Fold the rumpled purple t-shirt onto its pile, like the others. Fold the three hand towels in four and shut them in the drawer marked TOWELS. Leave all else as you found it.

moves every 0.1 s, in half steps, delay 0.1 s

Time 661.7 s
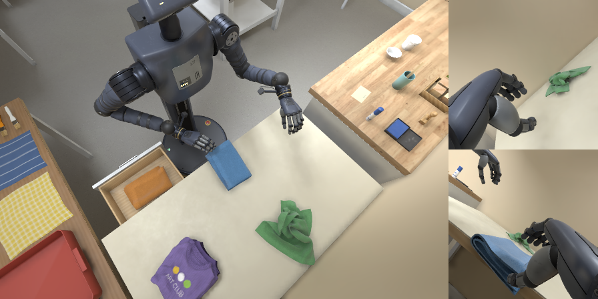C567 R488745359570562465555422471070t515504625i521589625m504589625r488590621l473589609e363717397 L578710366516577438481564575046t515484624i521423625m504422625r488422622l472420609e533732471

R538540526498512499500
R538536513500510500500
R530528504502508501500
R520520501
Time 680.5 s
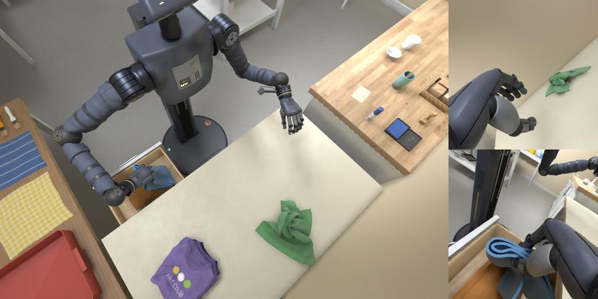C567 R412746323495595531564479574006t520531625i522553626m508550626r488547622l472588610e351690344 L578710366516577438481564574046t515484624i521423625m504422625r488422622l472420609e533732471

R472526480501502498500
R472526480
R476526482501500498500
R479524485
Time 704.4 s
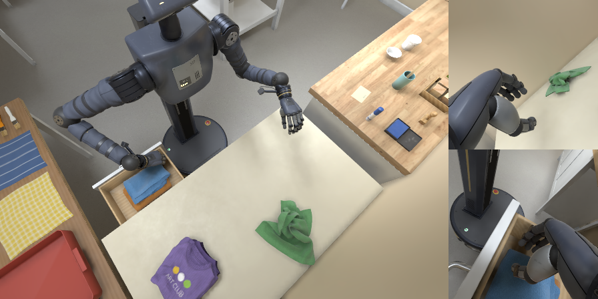C567 R413772348481598503579514560034t515522624i521572625m504572625r487572621l473574609e343691366 L578710366516577438481564574046t515484624i521423625m504422625r488422622l472420609e533732471

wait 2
R500482497500500497500
R498460493501500496500e491488514
R498444490502500494500e496500530
R499436486504502493500e501516543
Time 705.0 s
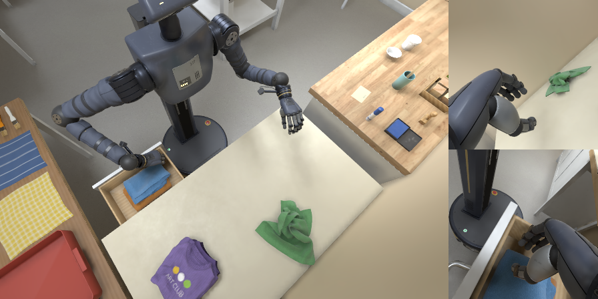C567 R412767347482598503579512560034t515522624i521572625m504572625r487572621l473574609e343689368 L578710366516577438481564575046t515484624i521423625m504422625r488422622l472420609e533732471

R498432480503502490500e508528543
R496432473503502490500e515534533
R497436466505502488500e512524507
R499440460506504489500
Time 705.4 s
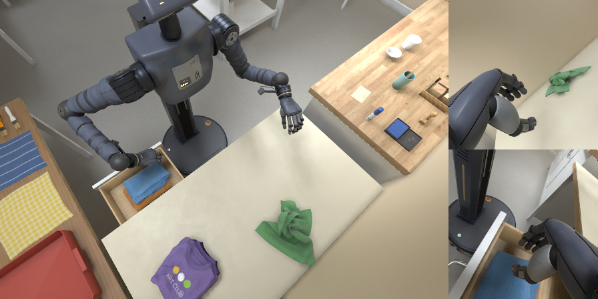C567 R412753343490599506580505559034t515522624i521572625m504572625r487572621l473574609e344694376 L578710366515577438481564574046t515484624i521423625m504422625r488422622l472420609e533732471

R500444453506504489500
R499446450505504488500
R500450446503504490500
R500454446505504491500
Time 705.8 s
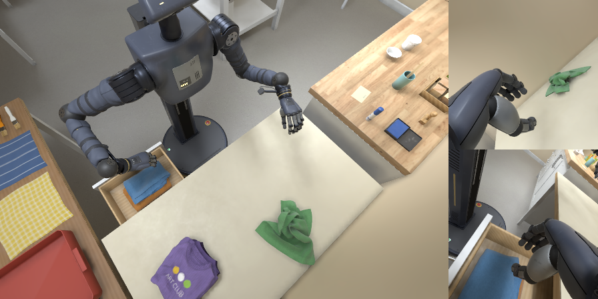C567 R412741333499600510582495557034t515522624i521572625m504572625r487572621l473574609e345695371 L578710366516577438481564574046t515484624i521423625m504422625r488422622l472420609e533732471

R500462446505504491500
R499468450502502491500
R501476462502502494500e500480466
R502484473501502496500e496478473
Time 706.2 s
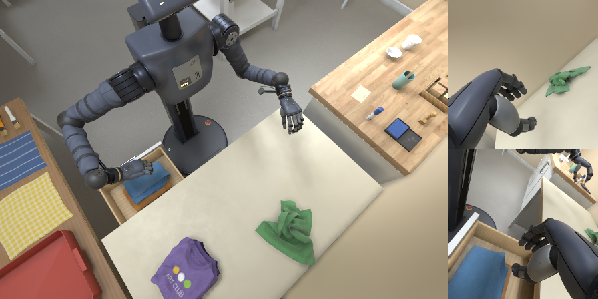C567 R412732322506599512583488555034t515522624i521572625m504572625r487572621l473574609e346695362 L578710366516577438481564574046t515484624i521423625m504422625r488422622l472420609e533732471

R501492486
hold
R500500500
hold
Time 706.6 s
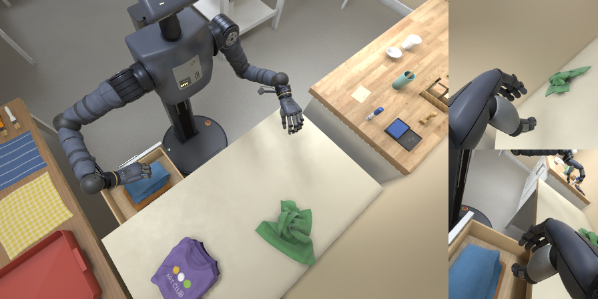C567 R413730318508599513583486554034t515522624i521572625m504572625r487572621l473574609e345692359 L578710366516577438481564574046t515484624i521423625m504422625r488422622l472420609e533732470

B501500500
B509500500
B524500500
B539500500
B549500501
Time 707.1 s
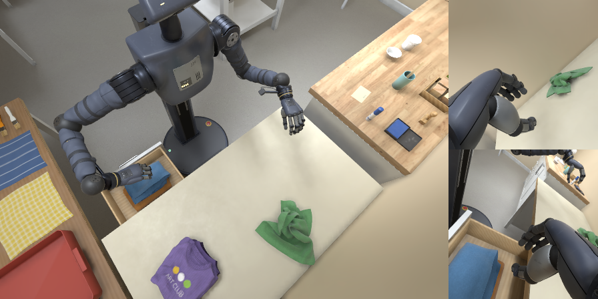C567 R415729316509599512583486554034t515522624i521572625m504572625r487572621l473574609e348692356 L580709363516577438481564574046t515484624i521423625m504422625r488422622l472420609e536732467

B552500501
B548500501
B538500500
B524500500
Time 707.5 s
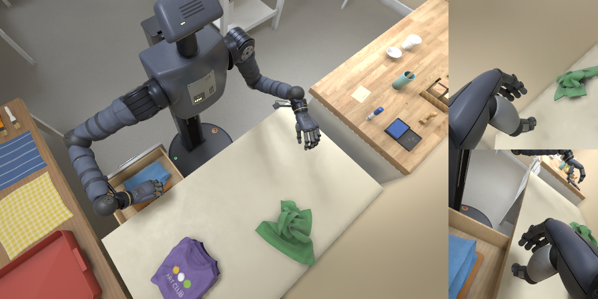C567 R430730298508599513583486554034t515522624i521572625m504572625r487572621l473574609e362692339 L595710345515577438481564575046t515484624i521423625m504422625r488422622l472420609e549732451

hold
hold
hold
hold
